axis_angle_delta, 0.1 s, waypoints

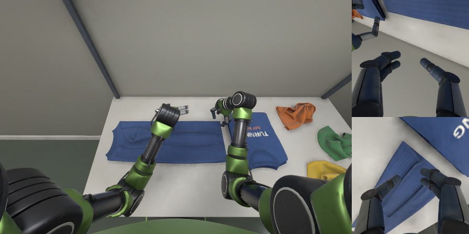R 531 -245 921, -4 -3 -100, -74 -67 5, 41, tips 0 -30 145, 12 28 146, -12 28 146. L 547 -24 998, 59 -51 -62, 23 85 -47, 41, tips 0 29 145, 12 -28 147, -12 -29 146. Base. Head 0 57. Camera 103 -1 1622, 54 0 -84, 0 -100 0

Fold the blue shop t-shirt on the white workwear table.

right position: 0.2 0.1 0.0; rotation: 0.12 -0.02 0.99 2.8; gripper: 4.1; thumb: 0.0 0.0 0.0; index: 0.0 0.0 0.0; middle: 0.0 0.0 0.0
left position: -2.3 -2.3 -1.5; rotation: 0.64 0.17 -0.75 16.0; thumb: 0.0 0.0 0.0; index: 0.0 -0.1 0.0; middle: 0.0 0.0 0.0
base: 0.0 0.0 0.0
head: -0.5 0.1
